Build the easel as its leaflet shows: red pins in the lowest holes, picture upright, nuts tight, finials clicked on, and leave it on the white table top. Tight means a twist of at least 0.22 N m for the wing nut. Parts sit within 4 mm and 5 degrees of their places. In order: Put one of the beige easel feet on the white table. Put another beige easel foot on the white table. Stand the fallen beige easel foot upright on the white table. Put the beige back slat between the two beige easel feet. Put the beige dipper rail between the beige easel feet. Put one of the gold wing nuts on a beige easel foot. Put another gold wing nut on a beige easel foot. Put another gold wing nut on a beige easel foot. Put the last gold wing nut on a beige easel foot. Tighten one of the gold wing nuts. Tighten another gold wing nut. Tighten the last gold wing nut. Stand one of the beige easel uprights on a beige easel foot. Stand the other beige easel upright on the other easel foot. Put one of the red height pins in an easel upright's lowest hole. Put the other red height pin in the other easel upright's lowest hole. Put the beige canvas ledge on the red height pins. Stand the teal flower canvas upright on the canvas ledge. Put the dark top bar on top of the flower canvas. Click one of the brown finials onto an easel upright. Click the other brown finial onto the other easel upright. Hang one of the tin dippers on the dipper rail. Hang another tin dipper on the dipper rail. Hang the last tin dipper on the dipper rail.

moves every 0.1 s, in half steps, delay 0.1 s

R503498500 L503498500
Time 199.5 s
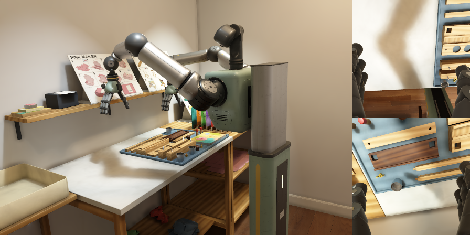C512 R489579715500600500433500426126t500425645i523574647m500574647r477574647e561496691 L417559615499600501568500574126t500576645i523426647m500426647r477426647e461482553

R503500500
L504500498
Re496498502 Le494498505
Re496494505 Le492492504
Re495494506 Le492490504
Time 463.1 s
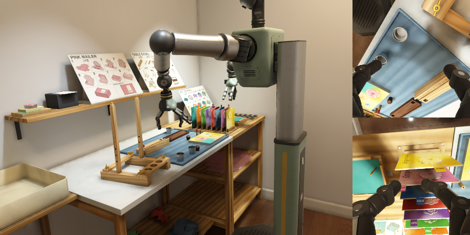C512 R596576751500600501445500417028t500476645i523601631m500522647r477603629e667490746 L488584610506599510400506502087t500556645i523397629m500451646r477397629e487483535

L543522618512516497500t500492500m500511500
L544522614511518498500t500491500m500512500
L542520613511518498500t500491500m500512500e488520604
L543520616512518497500t500491500m500512500e495520605
L541522614512516497500t500491500m500512500e502524602
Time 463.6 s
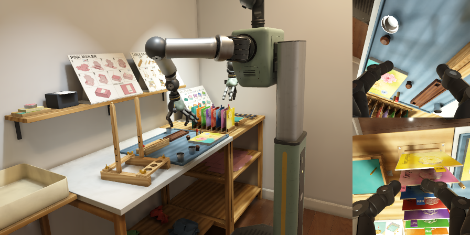C512 R596576751500600501445500417028t500476645i523601631m500522647r477603629e667490746 L501591646512598518403508521056t500544645i523397629m500470647r477397629e480488570

L543522616511516498500t500490500m500505500e508528604
L542522613513516500500t500489500m500504500e515528599
L542522613513518500500t500488500m500502500e522530600
L541520614513518500500t500488500e530530593
L543520616513516500500t500497499m500506498r500501501e537530596
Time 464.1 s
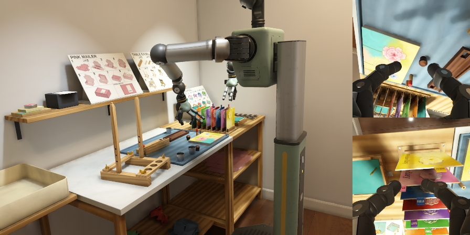C512 R596576751500600501445500417028t500476645i523601631m500522647r477603629e667490746 L512597675517595525407507536035t500531645i523397629m500479647r477397629e484494592

L542522613513516500500t500488496i500503502m500520492r500502502
L539522613514516501500t500497500i500501500m500499501r500500501
L540522609513514500500t500497500m500500501
L538522602512514501500t500500502i500498498m500490504
L529530577509512502500i500499499
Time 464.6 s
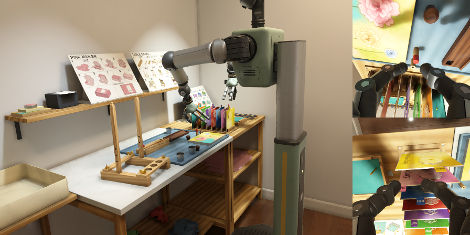C512 R596576751500600501445500417028t500476645i523601631m500522647r477603629e667490746 L525604711522592533414503551019t500522644i523399630m500485645r477398629e500505622

L520538556507508500500
L511538528506504499500m500498500
L504528508
L500516497502500501500i500500501
hold
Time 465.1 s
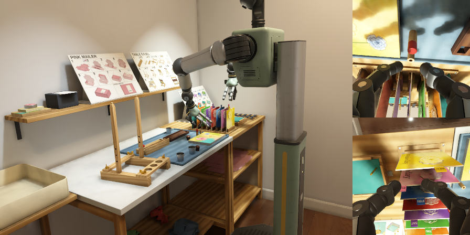C512 R596576751500600501445500417028t500476645i523601631m500522647r477603629e667490746 L529613722524590535417500556024t500522645i523398629m500480647r477398629e508512629

Li500499500
hold
hold
hold
hold
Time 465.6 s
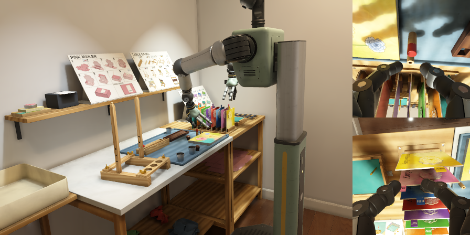C512 R596576751500600501444500417028t500476645i523601631m500522647r477603629e667490746 L529613722524590536417500556024t500522645i523398630m500480646r477398629e508512629

L501496496
hold
hold
hold
L500520497
L501538496
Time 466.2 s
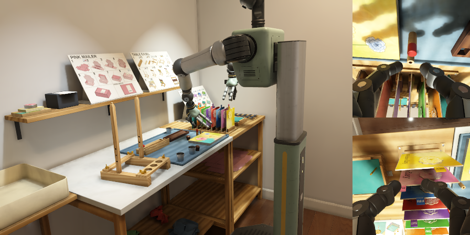C512 R596576751500600501445500417028t500476645i523601631m500522647r477603629e667490746 L528615722524590536417500556024t500522645i523398630m500480646r477398629e508513629

L504540495
L502528497
L500514497
L500504497
hold
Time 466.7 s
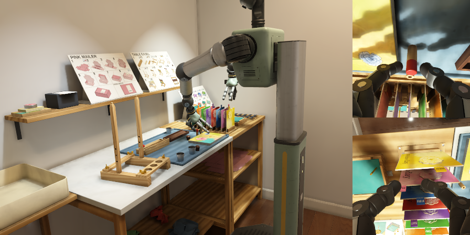C512 R596576751500600501445500417028t500476645i523601631m500522647r477603629e667490746 L529622722524590536417500556024t500522645i523398630m500480646r477398629e511517630

hold
Lt500497500i500499499m500501500
Lt500494500m500505500
hold
Lt500494500m500505500
Lt500494500m500505500
Lt500499500m500501500
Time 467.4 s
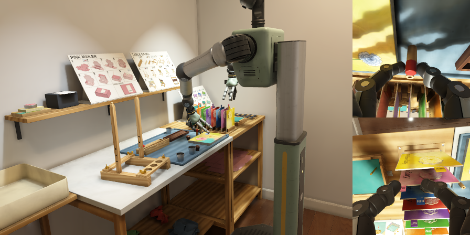C512 R596576751500600501445500417028t500476645i523601631m500522647r477603629e667490746 L529622722524590536417500556014t500516645i523399631m500485647r477398629e511517630

Lt500492496i500500499m500512495r500502502
Lt500485492i500503502m500523488r500505504
Lt500479489i500505504m500531483r500506505
Li500505504m500530484r500506505
L501494496i500504503r500506505
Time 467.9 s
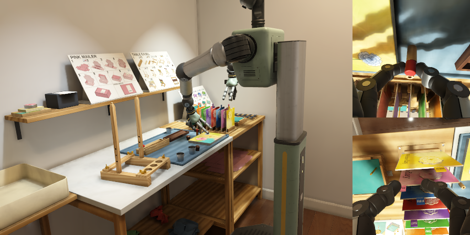C512 R596576751500600501445500417028t500476645i523601631m500522647r477603629e667490746 L529622722524590536417500556009t500514644i523405636m500486646r477402633e511517630

L501472496t500481491i500503502r500506505
L501446496r500506504e482462497
L502426494e476446495
L510418490i500499499r500503502
L544432468r500504503
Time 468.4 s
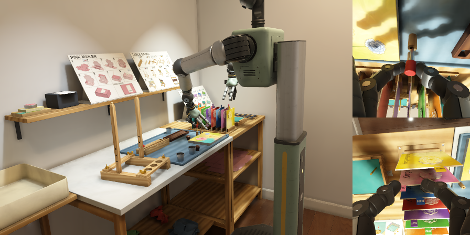C512 R596576751500600501445500417028t500476645i523601631m500522647r477603629e667490746 L529610721524590536417499556009t500513644i523413641m500487646r477411640e505507627

L581454443
L595470432i500497498r500501501
L594474433r500498499
L582480442
L568484454e497492498
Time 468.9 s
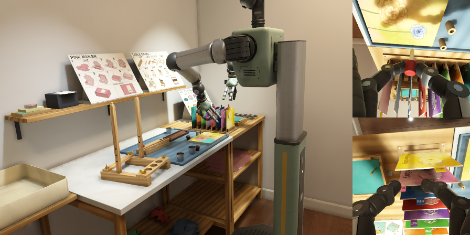C512 R596576751500600501445500417028t500476645i523601631m500522647r477603629e667490746 L551599706524590536417499556009t500513644i523415642m500487646r477413641e499503621

L545488467
L530492477
L514496488
L505498494
hold
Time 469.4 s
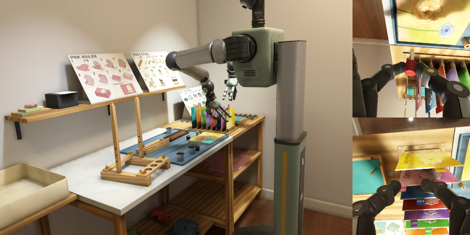C512 R596576751500600501445500417028t500476645i523601631m500522647r477603629e667490746 L560597700524590536417500556009t500513644i523415642m500487646r477411640e499502621

hold
R508498503
R515498507 L501498498
R512498504500502500500
hold
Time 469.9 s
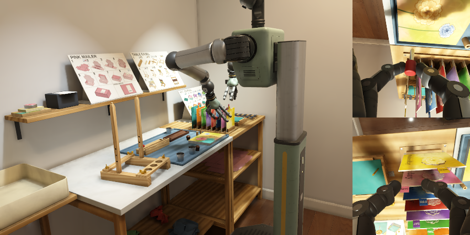C512 R598576752500600500444500417028t500476645i523601631m500522647r477603629e669490745 L560597700524590536417500556009t500513644i523414642m500487646r477411640e499502621

hold
hold
hold
hold
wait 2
R501496496 B501502502
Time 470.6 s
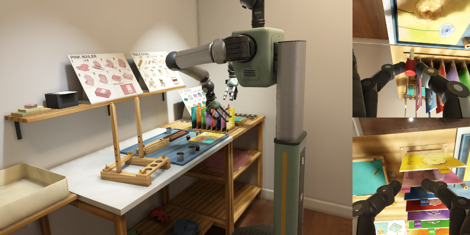C512 R598576752500600500444500417028t500476645i523601631m500522647r477603629e669490745 L560597700524590536417500556009t500513644i523414642m500487646r477411640e499502621

B502509507
B505519514
R496496492 B507530522
B509539530
B511547535
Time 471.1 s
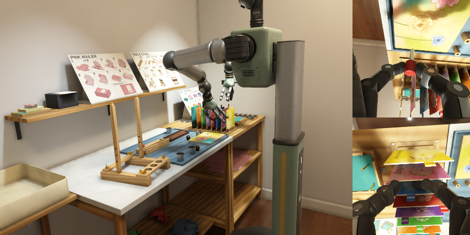C512 R587576747499600500447500415028t500476645i523601631m500522647r477603629e657490742 L551597694522591536415500553009t500513644i523414642m500487646r477411640e492502610

B513553540
B514559545
B513562548
B514565550
B514566550
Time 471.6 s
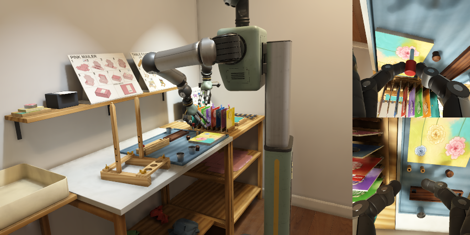C512 R538576715500600500463500407028t500476645i523601631m500522647r477603629e604490720 L512597656516590540407500537009t500513644i523414642m500487646r477411640e468502559

B514564549
B513562547
B513557544
B512552540
B510544534
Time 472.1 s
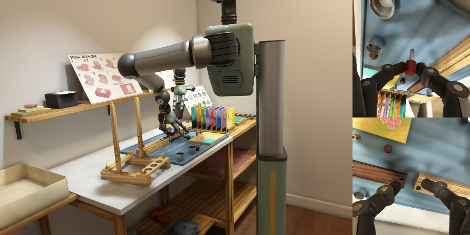C512 R500576678500600500479500402028t500476645i523601631m500522647r477603629e569491698 L484597615509590542402500521009t500513644i523414642m500487646r477411640e457502519

B508536528
B507527521
B505517514
hold
hold
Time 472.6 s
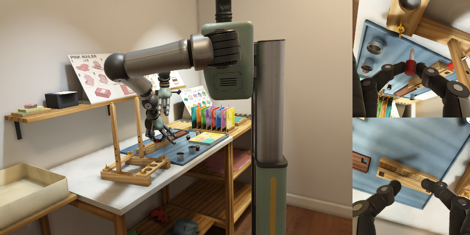C512 R480575652500600501488501401028t500476645i523601631m500522647r477603629e546491680 L470597589505590543401500512009t500513644i523414642m500487646r477411640e453502491

hold
hold
hold
hold
hold
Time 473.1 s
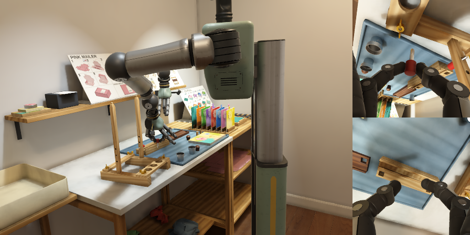C512 R481576654500600500488500401028t500476645i523601631m500522647r477603629e546490680 L471597591505590542401500512009t500513644i523414642m500487646r477411640e453502492

hold
hold
R503498500 L510498480502490494500
L517500455505476484500
L525502428509464474500
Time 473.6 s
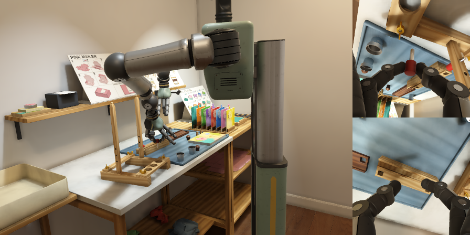C512 R480576654500600500488500401028t500476645i523601631m500522647r477603629e546490680 L471597587506590544400503506009t500513644i523414642m500487646r477411640e452505485

L531502410510454470500
L535502401511448463500
L532504401510446460500e530538362
L519504409512448458500m500530483e542530366
L504504422510450457500e548526381
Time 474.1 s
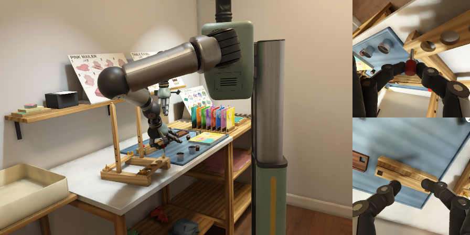C512 R480575653500600500488500401028t500476645i523601631m500522647r477603629e546490680 L479598563511582556414536464009t500513644i523414642m500487646r477411640e458515449

L488506430510448454500e553520394
L477506437509450452500
L471506443508454450500
L463508446508454450500
L455506450507454448500
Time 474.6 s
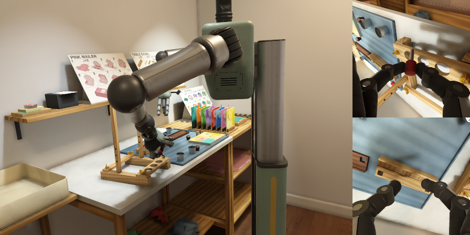C512 R480576654500600500488500401028t500476645i523601631m500522647r477603629e546490680 L473600546515571569462569438009t500513644i523414642m500487646r477411640e472519425

L451506455506458446500
L446506459506460446500
L440508464505460444500
L431506472505462444500
L419506478504464442500e488512519
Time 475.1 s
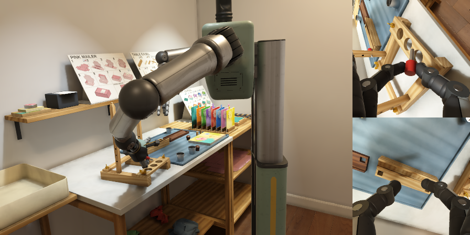C512 R480576654500600500488500401028t500476645i523601631m500522647r477603629e546490680 L460601536519559579520576438009t500513644i523414642m500487646r477411640e478521420

L402506490503468440500
L388506502503470440500
L384508510502472441500
L392512513501474446500
L419520524500478457500
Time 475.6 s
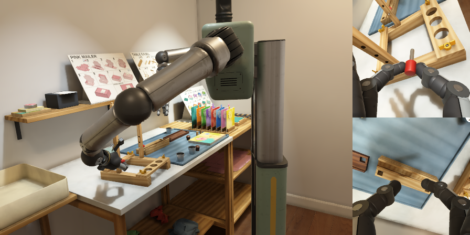C512 R480576653500600500488500401028t500476645i523601631m500522647r477603629e546491680 L429603535524542587577546457009t500513644i523414642m500487646r477411640e469529438

L451528531500484470500
L481526528499492484500
L498520519499496494500
L504512508
hold
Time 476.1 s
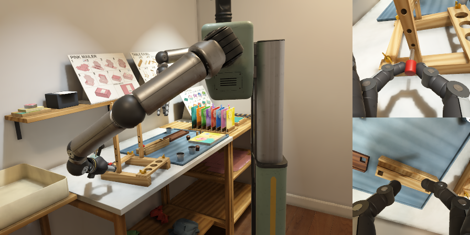C512 R480576654500600500488500401028t500476645i523601631m500522647r477603629e546491680 L420610542523537590589529465009t500513644i523413642m500487646r477411640e466534452

L501498498
hold
L503498500
L505496506
L509496512
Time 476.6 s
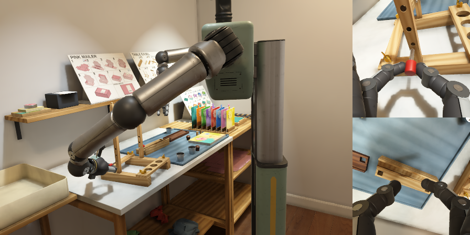C512 R480576654500600500488500401028t500476645i523601631m500522647r477603629e546491680 L420610542523537590589529465009t500513644i523413642m500487646r477411640e466535452

L508496509
hold
hold
hold
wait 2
L504498501503498500500
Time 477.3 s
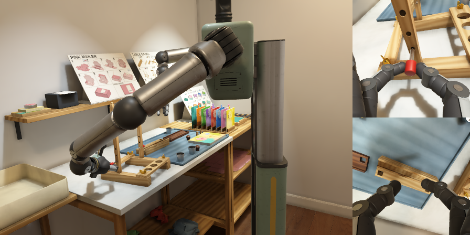C512 R480576654500600500488500401028t500476645i523601631m500522647r477603629e546491680 L421610544523537590589529465009t500513644i523413642m500487646r477411640e466535452

L508500503
L508500503
L505498506
L506498509
L507498510
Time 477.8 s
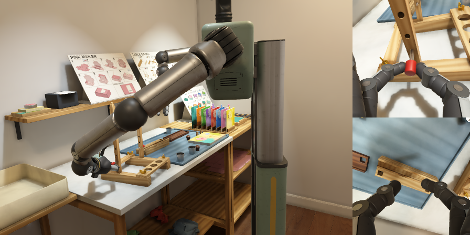C512 R480576654500600500488500401028t500476645i523601631m500522647r477603629e546491680 L422610546522536590589529466009t500513644i523413642m500487646r477411640e467536452

L507498508
L507498508
L507498508
L507498508
L507498508
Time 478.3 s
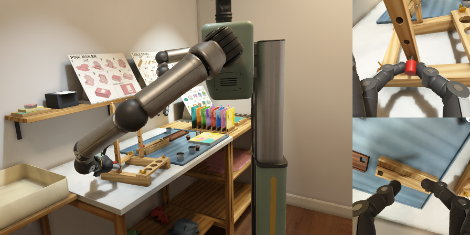C512 R480576654500600500488500401028t500476645i523601631m500522647r477603629e546491680 L423610549522536590589529466009t500513644i523413642m500487646r477411640e467537452

L508498509
L507498508
L505498506
hold
hold
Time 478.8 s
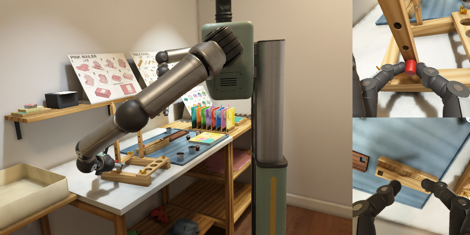C512 R480576654500600500488500401028t500476645i523601631m500522647r477603629e546491680 L424610551522536590589529466009t500513644i523413642m500487646r477411640e467537453

hold
Rt500490502m500510502
Rt500464502m500534503
Rt500439492i500503497m500558495
Rt500437482i500501498m500564482
Rt500452478i500501498m500546480
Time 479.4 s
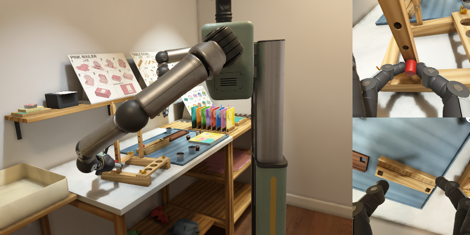C512 R480576654500600500488500401113t500436646i523601631m500566648r477603629e546491680 L424610551522536591589529466009t500513644i523413642m500487646r477411640e467537453

Rt500472483m500526484
hold
Rt500494495
Rt500495495
Rt500497496
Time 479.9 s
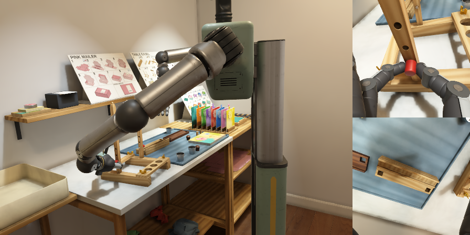C512 R480576654500600500488500401126t500400627i523598633m500602629r477603629e546491680 L424610551522536590589529466009t500513644i523413642m500487646r477411640e467537453

R501498498500498500500t500501501i500503497m500499501r500498501 Lt500485494m500525487
R496490499500490500500t500506505i500499499m500494503r500494503e488488499 Lt500494498i500499500m500510496
R486482502500480500500t500509508i500495501m500491505r500491505e484480498 Lt500501500m500500501
R475478506500466500500t500511510i500493503m500489507r500490506e475476496 Lm500499500
R467478510502454501500t500512509i500494501m500489507r500489507 Lt500501500i500500501
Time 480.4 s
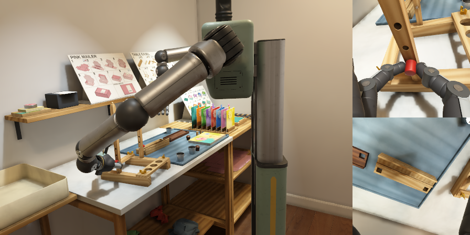C512 R478573654500600500499500400126t500404631i523593637m500595633r477595633e544487680 L424610551522536591589529466012t500515645i523414642m500485647r477411640e467537453

R459494514502444501500t500512509i500496501m500489508r500489507 Li500502501m500500499
R457522513500440500500t500512508i500495503m500490507r500490506 Lt500503500i500499500m500498500r500499499
R455550513500438500500t500512507i500492505m500490506r500490506 Lt500508500i500494496m500494500r500496497
R456572512500438500500t500513505i500490507m500489506r500490506 Lt500508500i500491494m500494500r500492494
R460590510502444501500t500512504i500489507m500488504r500490505 Li500487491m500496500r500490493
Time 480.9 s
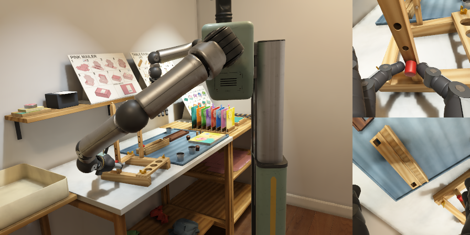C512 R466579658500600500551500414126t500420643i523583641m500580644r477580643e531485677 L424610551522536590589529466021t500519645i523413641m500481646r477409639e467537453

R466600509500452503500t500507502i500488505m500488503r500489503 Lt500503500i500491494r500491493
R474600508500460503500t500502501i500488503m500490501r500490501e447538484 Lr500494495
R479594504500468503500t500501500i500489501m500491500r500490500 Li500495496
R486580502500480503500t500503500i500490500m500490500r500490500 Li500493494r500498498
R494566501502488501500t500506499i500490499m500490499r500490499e468534486 L502498497
